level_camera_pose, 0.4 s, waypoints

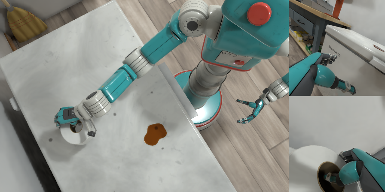R -252 874 109, -31 92 -24, -94 -33 -5, 25, tips 10 7 82, 14 42 83, 2 41 83, -8 41 79, -19 36 73. L 347 1048 185, -95 31 4, -1 -14 99, 63, tips 10 8 81, 14 -69 82, 3 -70 83, -8 -70 80, -19 -69 68. Camera 1865, -1 97 23, 100 1 0
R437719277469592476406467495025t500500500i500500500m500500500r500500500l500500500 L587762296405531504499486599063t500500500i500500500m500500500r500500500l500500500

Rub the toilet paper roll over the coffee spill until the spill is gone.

R460713274477593472406471481009t503538485i498480491m501488495r500498499l500499500 L587762296405531504500486599063
